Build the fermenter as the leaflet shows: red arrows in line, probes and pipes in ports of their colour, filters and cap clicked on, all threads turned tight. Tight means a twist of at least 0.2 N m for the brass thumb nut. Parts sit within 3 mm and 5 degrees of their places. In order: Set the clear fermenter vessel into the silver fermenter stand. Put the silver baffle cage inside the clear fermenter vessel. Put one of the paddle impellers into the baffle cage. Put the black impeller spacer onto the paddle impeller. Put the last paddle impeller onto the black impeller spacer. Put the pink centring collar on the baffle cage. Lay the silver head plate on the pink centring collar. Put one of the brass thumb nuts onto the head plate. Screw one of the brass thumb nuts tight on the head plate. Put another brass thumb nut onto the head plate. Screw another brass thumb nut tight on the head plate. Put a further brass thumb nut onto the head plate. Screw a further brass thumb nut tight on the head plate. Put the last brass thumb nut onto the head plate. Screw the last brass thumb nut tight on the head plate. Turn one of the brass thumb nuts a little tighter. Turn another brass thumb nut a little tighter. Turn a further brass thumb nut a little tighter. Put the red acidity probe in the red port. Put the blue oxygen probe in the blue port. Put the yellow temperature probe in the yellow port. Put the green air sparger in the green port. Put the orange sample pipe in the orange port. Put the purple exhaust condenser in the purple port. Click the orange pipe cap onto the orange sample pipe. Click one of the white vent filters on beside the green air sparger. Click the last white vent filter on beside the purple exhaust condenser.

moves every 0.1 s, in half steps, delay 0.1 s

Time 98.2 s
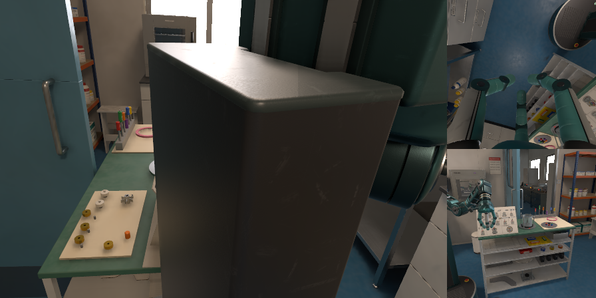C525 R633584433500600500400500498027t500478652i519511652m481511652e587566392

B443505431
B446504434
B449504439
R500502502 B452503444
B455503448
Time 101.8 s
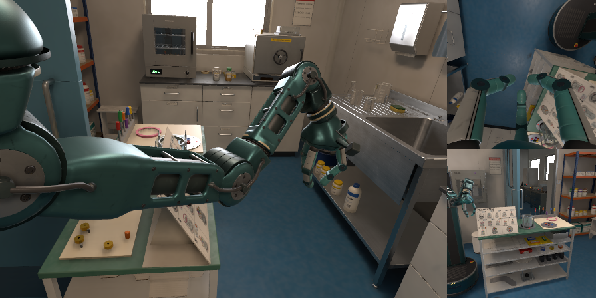C525 R549584402500600500401500517027t500478652i519511652m481511652e495566366

B447496546
R506502497 B458497535
B470498524
B484499512
R510504499 B495499505
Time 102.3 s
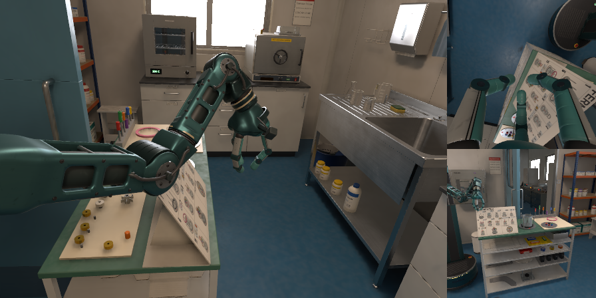C525 R517583411501600500400501505027t500478652i519511652m481511652e468566369

B501499508
B503499519
B504499531
R494498502 B505499541
B506499550
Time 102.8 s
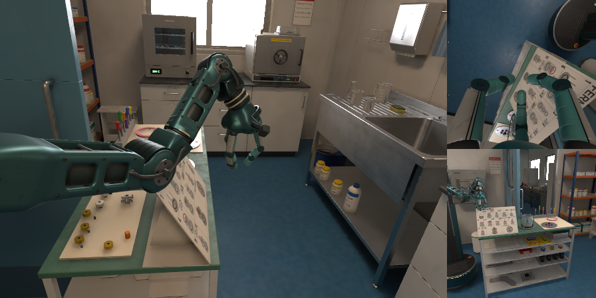C525 R511584419500600500400500497027t500478652i519511652m481511652e464566374

R498500502 B507499559
B508499566
B509499572
B510499578
R498500502 B511500583
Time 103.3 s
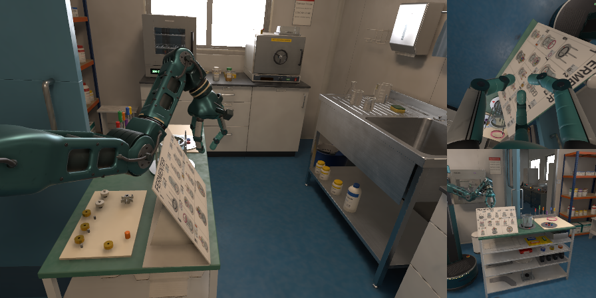C525 R488584440500600500403500478027t500478652i519511652m481511652e453566385

R498500502 B511500588
B512500590
B512500591
B512500591
B511500589
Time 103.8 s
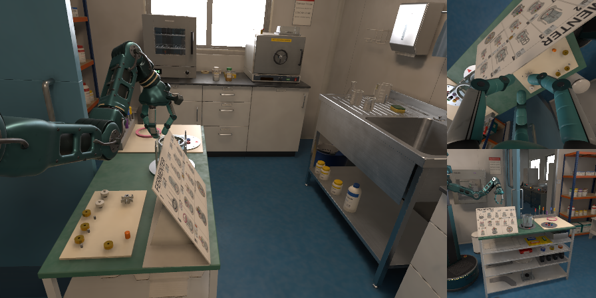C525 R443584463500600500415500447027t500478652i519511652m481511652e426566401

B511500585
B510500581
B510500576
B509499569
B508499561
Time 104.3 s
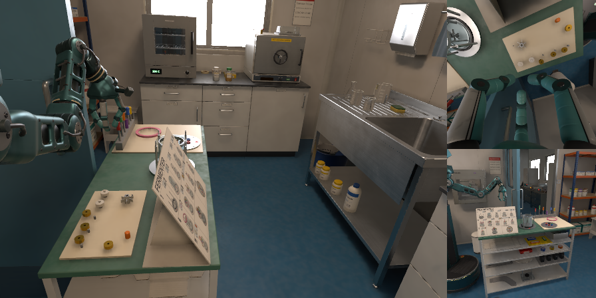C525 R403584470500600500432500427027t500478652i519511652m481511652e403566405

B507499552
R501498499 B506499542
B505499532
R504500499 B503499522
B502499511
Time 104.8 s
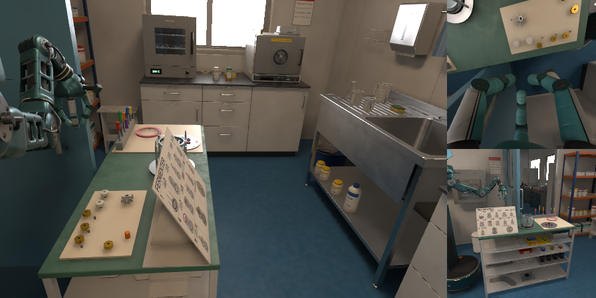C525 R382584470500600500443500418027t500478652i519511652m481511652e391566405

R504500499
R503498500
hold
hold
hold
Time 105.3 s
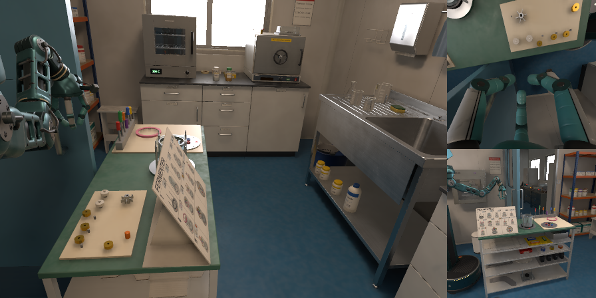C525 R381584470500600500443500418027t500478652i519511652m481511652e390566405

hold
R512502499500506500500t500498500i502501500m498501500 B500500500
R527510500500514500500t500497500i503502500m497502500
R542536499500522500500t500497500
R550564500500528500500
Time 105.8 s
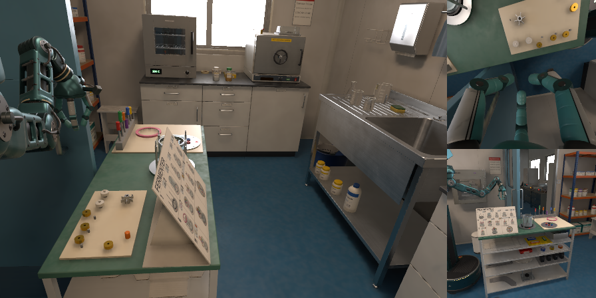C525 R385585470500600500438500421032t500476652i521512652m479512652e391566406

R557582500500532500500
R559586498500534500500
R559586496500534500500
R559586496500534500500
R561586494500534500500
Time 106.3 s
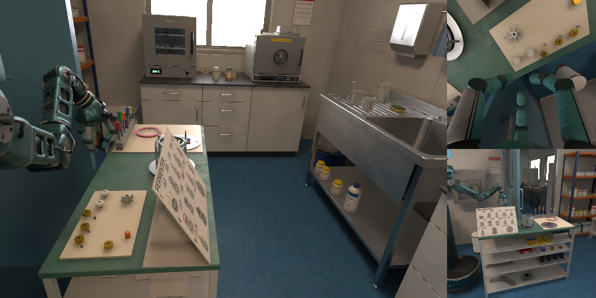C525 R399606469500600500418500442034t500475652i522513652m478513652e399577402

R561586494500534500500
R561586494500534500500
R558586494499534498500
R551584494499532498500
R544582495500526500500
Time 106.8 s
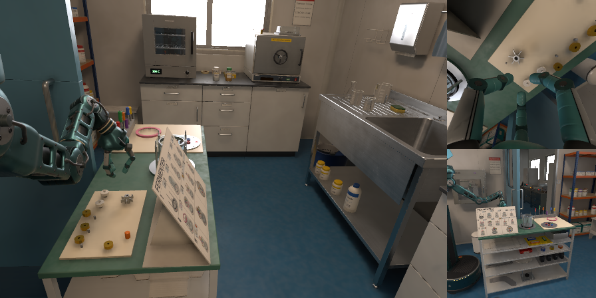C525 R414628468500600500405500469034t500475652i522513652m478513652e407584399

R529568496502518499500
R515550496
R504526499
R502510499500500500500
hold
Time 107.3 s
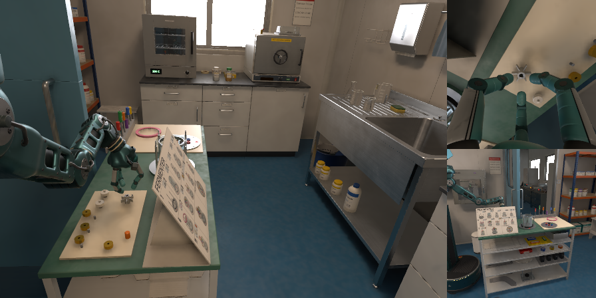C525 R420642467500600500402500480034t500475652i522513652m478513652e410586398

R500498500
hold
hold
hold
R498498501
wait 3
R500516500
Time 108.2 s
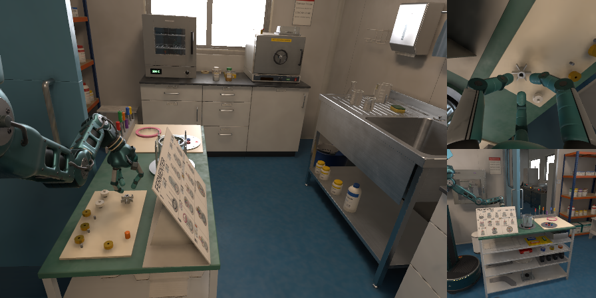C525 R419641467500600500402500480034t500475652i522513652m478513652e410585398

R500532500
R500538500
R500532500
R500530500
R500528500
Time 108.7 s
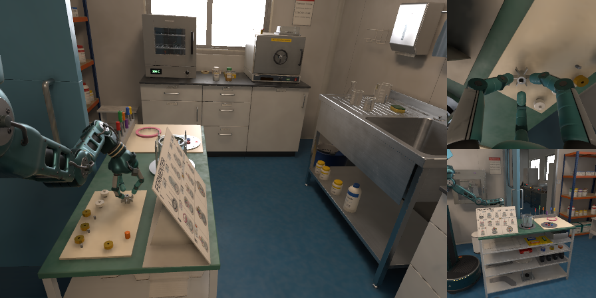C525 R419648467500600500402500479034t500475652i522513652m478513652e410585398

R500518500
hold
hold
hold
R500500500t500505500i497498500m504498500
hold
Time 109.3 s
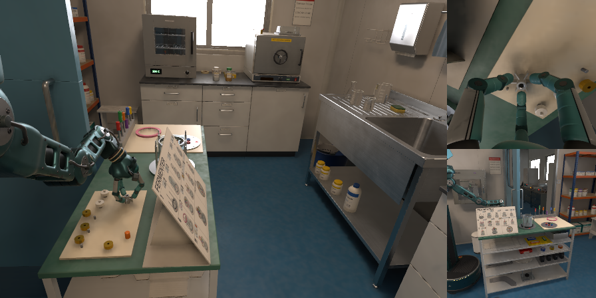C525 R419652467500600500402500480033t500476652i522512652m478513652e410585399

Rt500505500m504498500
Rt500505500i497498500m504498500
Rt500505500i497498500m504498500
Rt500505500i497498500m504498500
Rt500505500i497498500m504498500
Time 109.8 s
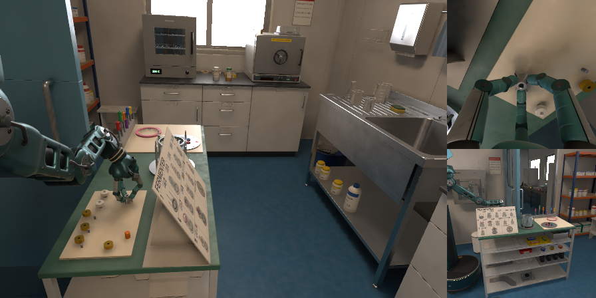C525 R419652467500600500402500480019t500484652i517510652m484509652e410585399

Rt500505500i497498500m504498500
Rt500500499i497498501m504497500
Rt500499499i496498500m501499499
Ri496497500
Rt500504499i497498498m504497498
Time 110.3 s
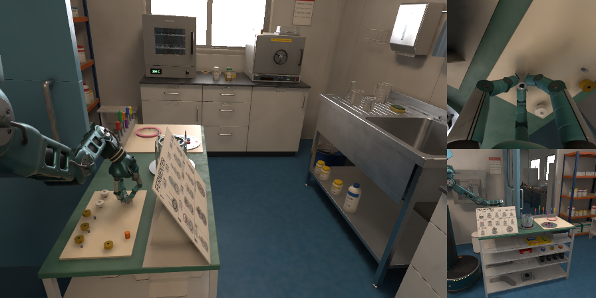C525 R419651467500600500402500480015t500484652i514508653m486508653e410585399

Rt500509497i493496496m510494496
Rt500510496i491495494m511493494
R500488500m511493495
R500468500m510494495
R493442500500496500500m510494495
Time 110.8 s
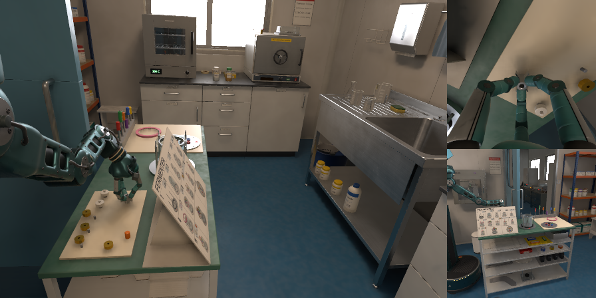C525 R419650467500600500402500479012t500486652i513508652m487507653e410585399

R479422498500488500500
R460412497500478500500t500509496i490494495m511493494
R445412496500468500500t500510495i489493494m513492493
R438412497500460500500t500511495i487492493m514491492
R434410495498458501500m514491492
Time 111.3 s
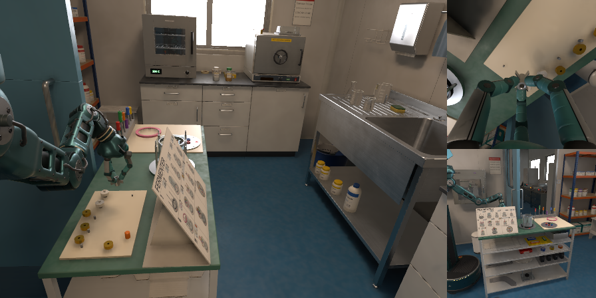C525 R411630467500600501407500463012t500486652i513508652m488507653e407587397

R434408495498458501500m513491492
R434406495500460500500m513491492
R434406492500460500500
R431406492500458500500
R434408492498458501500
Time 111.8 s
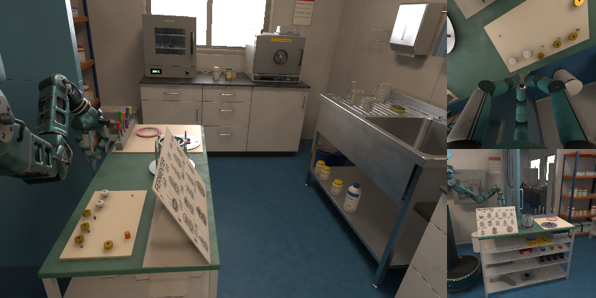C525 R394606465500600500427500432012t500487652i513508652m488507653e399583398

R434406492498460501500
R434408489500460500500
R434414489500460500500
R444430489500466500500
R456454491500474500500
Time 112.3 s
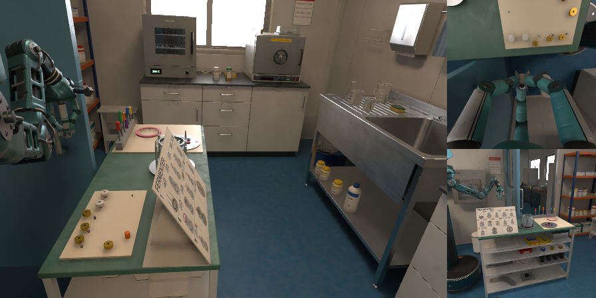C525 R376582463501600500458500409012t500487652i513508652m488507653e387570402

R472478493498482501500
R489492498
hold
hold
hold
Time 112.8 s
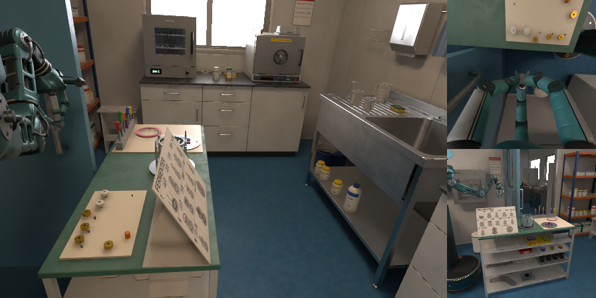C525 R372579462500600500465500406012t500487652i513508652m488507653e386568403

hold
Ri488492493m513491492
R500500497i488492493m513491492
Ri488492493m513491492
Ri488492493m513491492
R500500500i488491493m513491492
Ri488491493m513491492
Ri488491493m513491492
Ri488491493m513491492 B500500495
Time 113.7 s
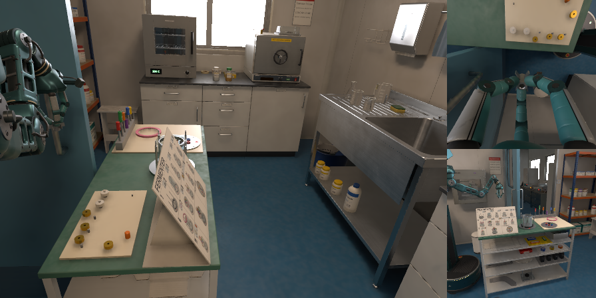C525 R372579461500600500465500406012t500487652i513508652m488507653e386568402

Ri488491493m513491492 B499500487
Ri488491493m513491492 B499500476
R503498500i488491493m513491492 B499500466
Ri488491493m513491492 B499500456
R504500502i488491492m513491492 B498500447
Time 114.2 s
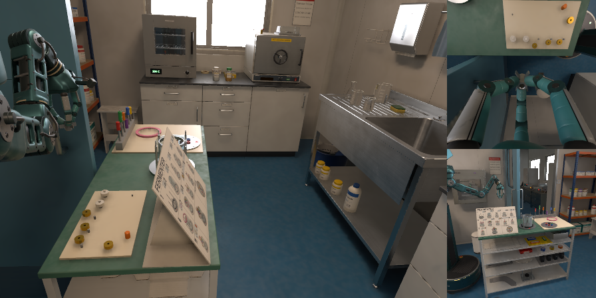C525 R385579464500600500457500410012t500487652i513508652m488507653e394568404

R503500500i488491492m513491492 B497500440
Ri488491493m513491492 B497500433
R503498497i488491493m513490492 B497500427
Ri488491493m513490492 B497500421
Ri488491493m513490492 B497500418
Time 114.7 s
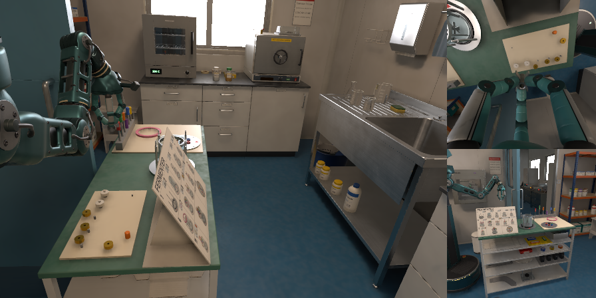C525 R418579466500600500439500421012t500486652i513508652m488507653e411568405

Ri488491493m513490492 B497500415
Ri488491493m513490492 B497500413
Ri488491493m513490492 B496500412
Ri488491493m513490492 B496500413
Ri488491493m513490492 B496500416
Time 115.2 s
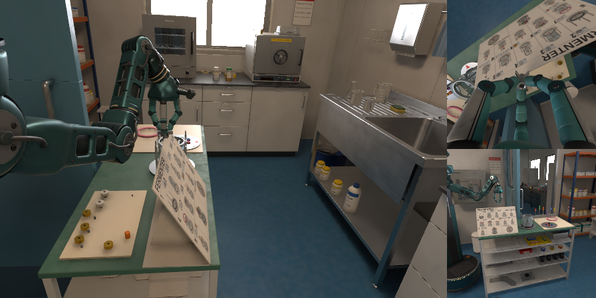C525 R468579454500600500416499445012t500486652i513508652m488507653e443568399

Ri488491493m512490492 B497500419
Ri488491493m512490492 B497500423
Ri488491493m512490492 B497500429
Ri488491492m512490492 B497500436
Ri488491492m512490492 B498500444
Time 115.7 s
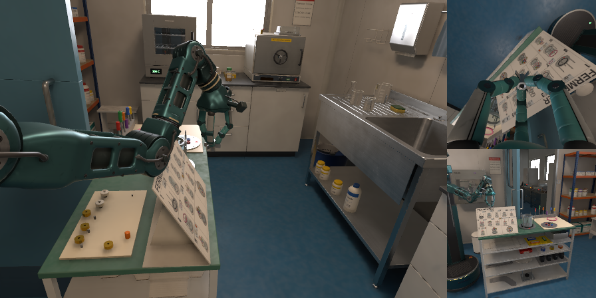C525 R502579434499600500405499469012t500486652i513508652m488507652e464568387

Ri488491493m512490493 B498500452
R498500502i488491493m512490492 B498500461
Ri489491493m512490492 B498500470
Ri488491493m512490492 B499500480
Ri488491493m512490492 B500500491
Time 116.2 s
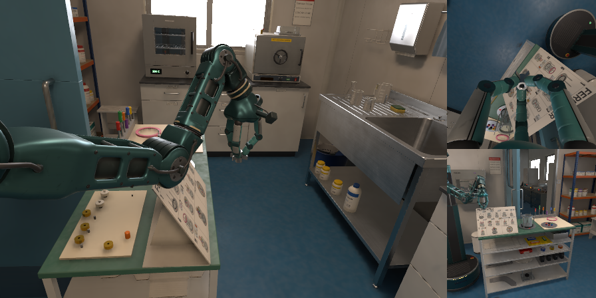C525 R517579421500600500402500482012t500486652i513508652m488507652e473568379

R498500502t500511494i488491493m512490492 B505500494
R498500502i488491493m512490492 B516500489
Ri488491493m512490492 B530499478
Ri488490493m512490493 B543499468
Rt500511495i488490493m512490493 B553498460
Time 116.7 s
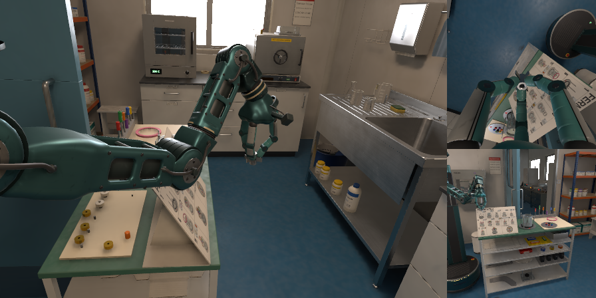C525 R532579417500600500401500488012t500487652i513508652m488507652e487568377

R512504498i488490493m512490493 B561498454
Ri488490493m512490492 B566497449
Ri489490493m512490492 B567497448
Ri489490493m512490492 B565497448
Ri489490492m512490492 B560498453
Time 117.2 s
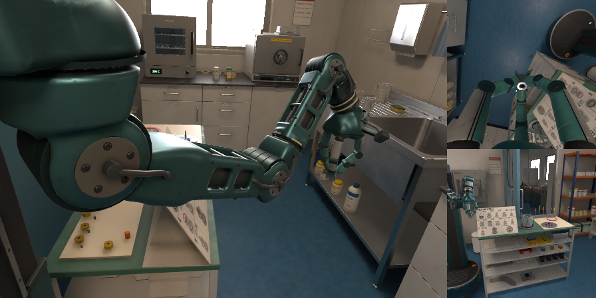C525 R583580400500600500400500506012t500487652i513508652m488507653e530568369

Ri488490492m512490492 B552498459
Ri489490492m512490492 B542499467
Ri489490493m512490492 B529499477
Ri489490493m512490492 B515500489
R490494503i489490493m512490492
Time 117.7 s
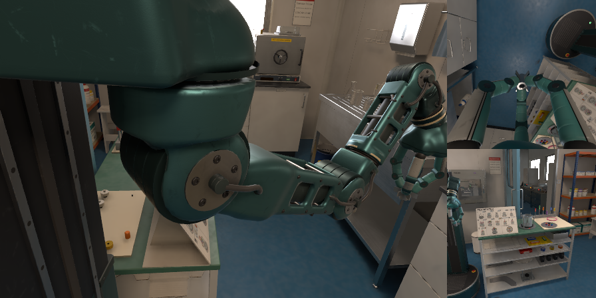C525 R610580386499600500401499516012t500487652i513508652m488507652e553568362

Ri489490493m512490492
R493496503i489490493m512490492
Ri489490493m512490492
Ri489490493m512490492
Ri489490493m512490492
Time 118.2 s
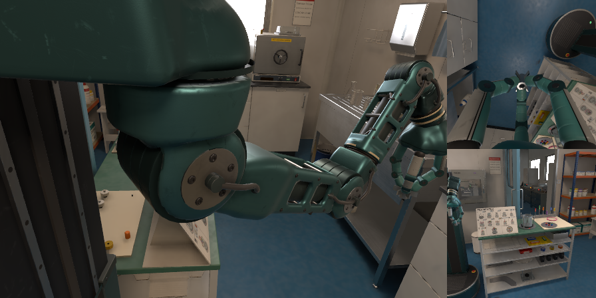C525 R609579386500600500401500516012t500487652i513508652m488507652e554568361

Ri489490493m512490492
Ri489490493m512490492
Ri489490493m512490492
Ri489490493m512490492
Ri489490493m512490492
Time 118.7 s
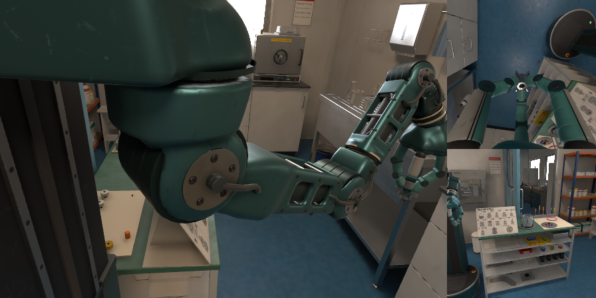C525 R609579386500600500401500516012t500487652i513508652m488507652e554568361

Ri489490493m512490492 B504500504
Ri489490493m512490492 B510500509
Rt500512494i489490493m512490492 B516500516
Ri489490493m512490492 B522500521
Ri489490493m512490492 B528501527
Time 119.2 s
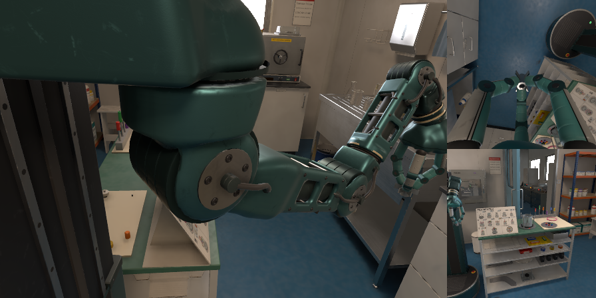C525 R612579391500600500401500513012t500487652i513508652m488507652e558568364

R503502501i489490493m512490492 B534501533
Ri489490493m511490492 B540501538
R501500502i489490493m511490492 B545502542
R501500502i489490493m511490492 B550502548
Ri489490493m511489493 B555503551
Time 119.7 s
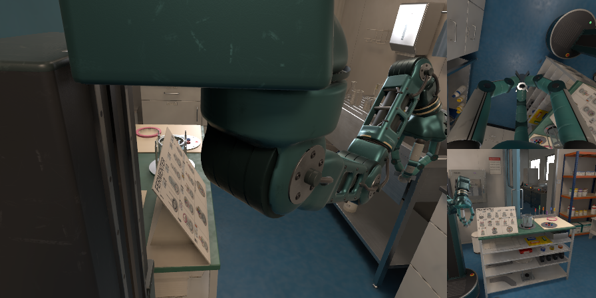C525 R621579410500600500400500499012t500487652i513508652m488507652e571568376

Rt500511494i489490493m511489493 B560503554
Ri489490493m511489493 B563503558
Ri489490493m512489492 B567504561
R500500502i489490494m512489493 B570504565
Ri489490493m512489493 B573505568
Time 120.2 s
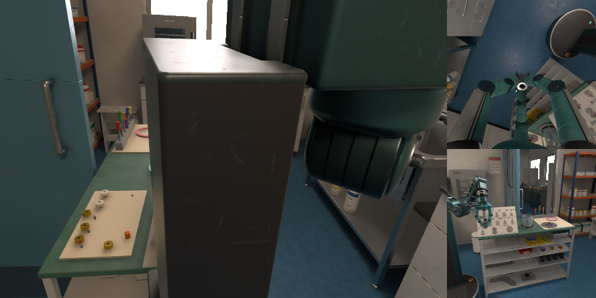C525 R631579441500600500402500478012t500487652i513508652m488507652e589568398

Ri489490493m511489493 B575505569
Ri489490493m511489493 B576505571
Ri489490493m511489493 B577505570
R498500502i489490493m511489493 B578506572
Ri489490493m511489493 B579506573
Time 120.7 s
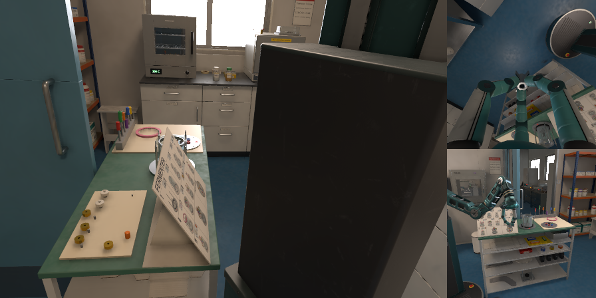C525 R633579481500600500411500454012t500487652i513508652m488507653e604568428

Ri489490493m511489493 B579506572
Ri489490493m511489493 B578505570
Ri489490493m511489493 B576505569
Ri489490493m511489493 B574505568
Ri489490493m511489493 B572505567
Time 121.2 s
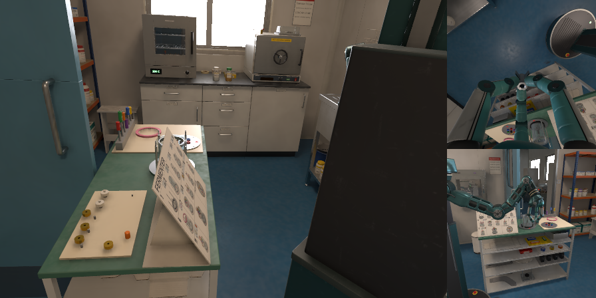C525 R626579520500600500426499433012t500487652i513508652m488507653e610568461

Ri489490493m511489493 B570505563
Ri489490493m511489493 B567504561
R500500500i489490493m511489493 B563504557
Ri489490493m511489493 B558504553
Ri489490493m511489493 B554503549
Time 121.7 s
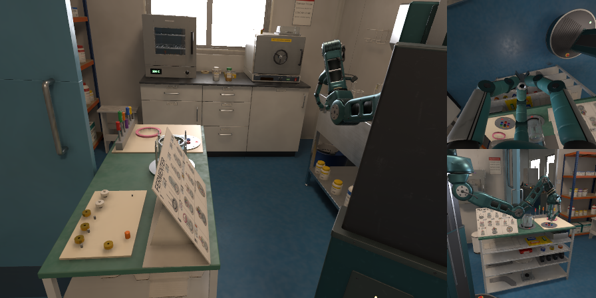C525 R611580551500600499442499418012t500487652i513508652m488507653e609568490

Ri489490493m511489493 B549503543
R500498497i489490493m511489493 B544502539
Ri489490493m511489493 B538502535
Rt500511495i489490493m511489493 B533502528
Ri489490493m511489493 B527501523
